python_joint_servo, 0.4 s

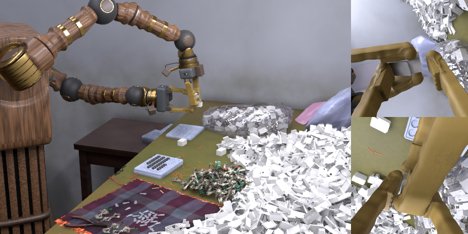R joints 123 -16 -15 64 16 -54 42, 616 -207 138, 12 -13 -98, 70 71 -1, 19. L joints 50 -2 117 71 -23 16 -27, 605 -194 135, 71 -71 0, 0 0 -100, 43. Torso joints 273. Camera -220 -1936 714, 38 87 -31, 91 -41 -1
right.servo_j([2.152, -0.276, -0.262, 1.125, 0.281, -0.937, 0.731])
right.gripper.move(0.019)
left.servo_j([0.866, -0.040, 2.045, 1.234, -0.394, 0.274, -0.472])
left.gripper.move(0.043)
torso.move(0.273)

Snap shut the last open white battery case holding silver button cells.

right.servo_j([2.152, -0.276, -0.262, 1.124, 0.281, -0.938, 0.731])
right.gripper.move(0.013)
left.servo_j([0.880, -0.146, 2.106, 1.045, -0.456, 0.178, -0.468])
left.gripper.move(0.031)
